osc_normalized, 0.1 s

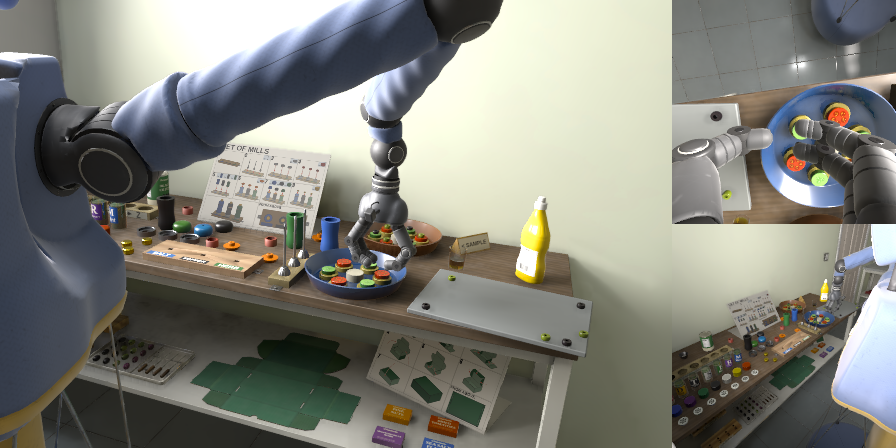R 401 -658 83, 0 1 -100, 41 91 1, 24, tips 0 -25 159, 15 22 160, -15 22 160. Base. Camera -793 -679 577, 94 10 -32, 12 -99 5

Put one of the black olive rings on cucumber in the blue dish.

[-0.046, -0.137, -0.001, -0.006, 0.006, 0.001, 0.73, 0.000, -0.014, -0.008, 0.000, 0.000, 0.000, 0.000, 0.000, 0.000, 0.000, 0.000, 0.000]
